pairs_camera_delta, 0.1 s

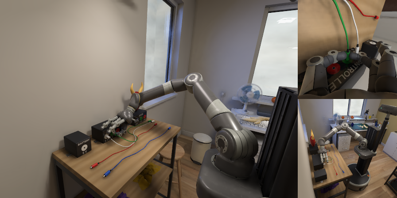R -217 227 883, -49 80 -34, -35 -54 -77, 5, tips 0 -14 157, 30 94 176, 0 14 160, -30 96 176. Base. Camera 1342, 5 -97 -25

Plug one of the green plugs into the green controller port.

position x=-6 y=-2 z=+4 rotation rx=+0.1 ry=+0.1 rz=+0.2 grip=-5 thumb thumb_x=+0 thumb_y=+18 thumb_z=-13 index index_x=+0 index_y=+0 index_z=+0 middle middle_x=+0 middle_y=-30 middle_z=-22 ring ring_x=+0 ring_y=+0 ring_z=-1 | base forward=+0 left=+0 turn_left=+0.0
